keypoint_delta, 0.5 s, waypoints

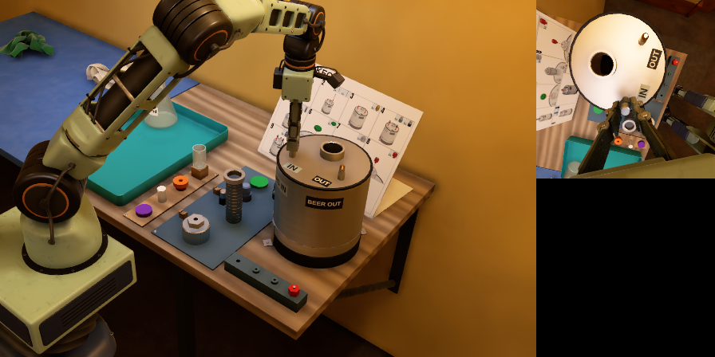R 91 749 1158, 0 100 2, -12 2 -99, 22. Base. Camera 1813, 3 60 80, 100 -5 0

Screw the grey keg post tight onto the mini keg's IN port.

R500507500494501487503500514 B500500500
